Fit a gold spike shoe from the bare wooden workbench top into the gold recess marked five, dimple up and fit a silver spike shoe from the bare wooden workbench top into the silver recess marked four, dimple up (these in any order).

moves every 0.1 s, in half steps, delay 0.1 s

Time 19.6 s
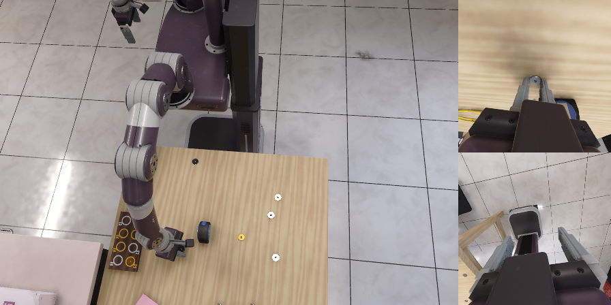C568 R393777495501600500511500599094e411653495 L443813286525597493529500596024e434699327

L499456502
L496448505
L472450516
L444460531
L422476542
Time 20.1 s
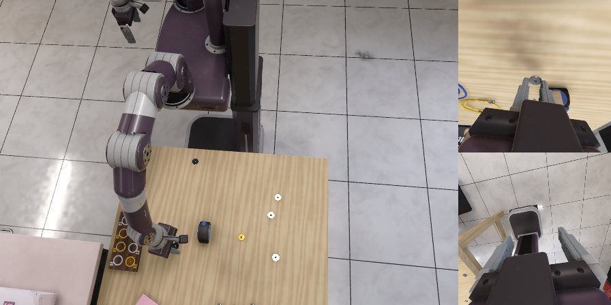C568 R393777495501600500511500599094e411653495 L436801290525597492529500596024e430688331

L411490548
L407498548
L409500549
L410500550
L409500549
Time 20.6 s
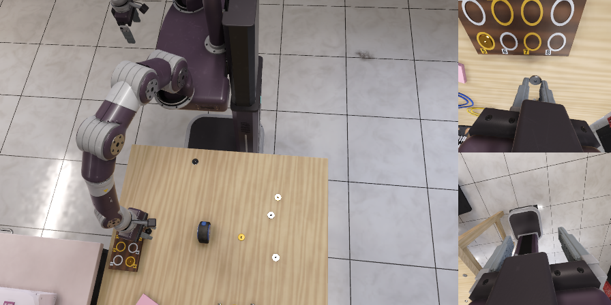C568 R393777495501600500511500599094e411653495 L411800303525596493529500596024e413686339

L409500549
L412506546
L439526533
L469544518
L490540509
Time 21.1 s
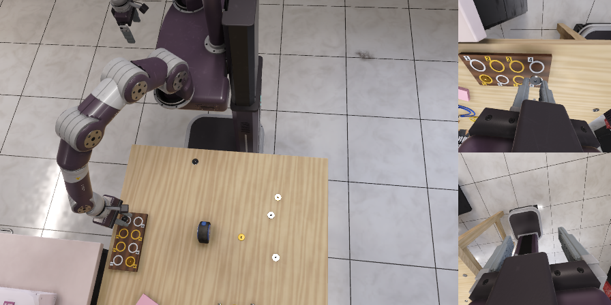C568 R393777495501600500511500599094e411653495 L392806312526596493529499596024e400691345

L498524504
L501510503
hold
hold
hold
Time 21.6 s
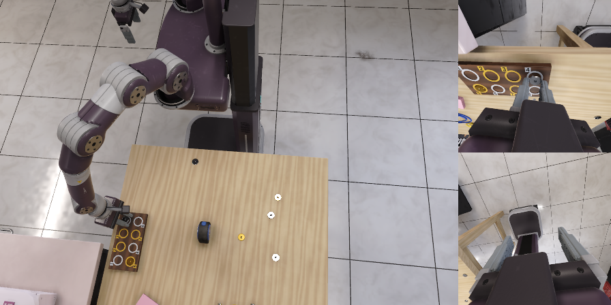C568 R393777495501600500511500599094e411653495 L392810313525597493529500596024e400694344

L503504499
L503508499
L502506501
hold
hold
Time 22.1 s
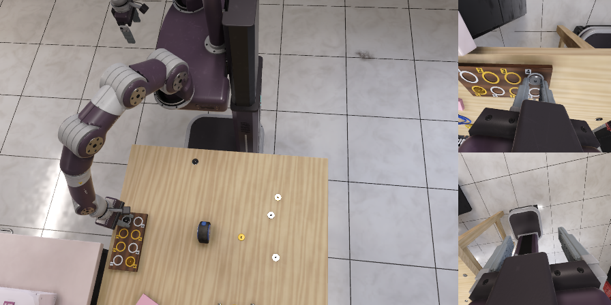C568 R393777495501600500511500599094e411653495 L392811312525597493529499596024e400696344

hold
L502498501500500500505
hold
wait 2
L501492503
L501480503
